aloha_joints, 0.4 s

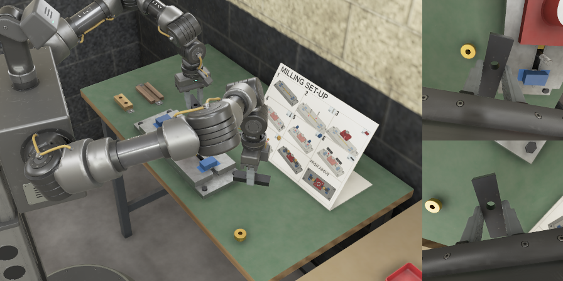R joints 110 21 -117 85 -72 20 8, 589 -209 99, 0 -1 -100, 57 82 -1, 30. L joints 112 21 -115 98 -70 17 78, 547 181 106, 2 0 -100, -100 -6 -1, 30. Torso joints 696. Base. Camera 108 -1228 1163, 26 73 -64, 94 -34 -1
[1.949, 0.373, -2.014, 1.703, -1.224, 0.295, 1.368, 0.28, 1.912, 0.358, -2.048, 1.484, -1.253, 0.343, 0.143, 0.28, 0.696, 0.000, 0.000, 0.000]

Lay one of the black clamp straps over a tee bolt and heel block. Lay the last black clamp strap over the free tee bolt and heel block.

[1.990, 0.415, -1.923, 2.059, -1.239, 0.252, 1.862, 0.00, 1.936, 0.182, -1.958, 1.619, -1.234, 0.351, 0.878, 0.00, 0.697, 0.000, 0.000, 0.000]
